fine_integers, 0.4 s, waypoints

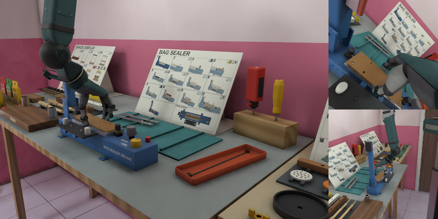R 353 -297 879, 1 0 -100, 67 -74 1, 52, tips 15 13 124, 24 79 125, 6 79 125. Base. Camera -499 -459 1138, 96 -5 -26, -6 -100 -1
35296,-29654,87851,29268,11216,174,5156,1519,1259,12433,2384,7919,12512,607,7912,12550,0,0,0

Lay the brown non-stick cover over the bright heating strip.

35294,-29653,87831,29266,11239,205,6068,1504,758,12444,2390,8404,12520,609,8431,12539,-2,-1,-1
